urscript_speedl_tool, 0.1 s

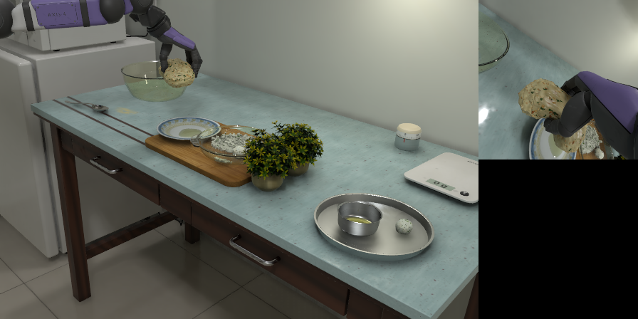R -153 358 1345, 1 100 0, 86 -1 51, 45, tips 17 13 122, 21 77 123, 4 70 123, -13 80 120, -29 71 108. Base. Camera 1272, 1 42 91, 100 -3 0

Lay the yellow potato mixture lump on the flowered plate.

speedl(in_tool([-0.218, -0.026, 0.072, -0.01, 0.02, 0.27]), a=5)
rq_move(172)
set_thumb([0.000, 0.000, 0.000])
set_index([0.000, 0.000, 0.000])
set_middle([0.000, 0.000, 0.000])
set_ring([0.000, 0.000, 0.000])
set_little([0.000, 0.000, 0.000])
set_base([0.000, 0.000, 0.00])
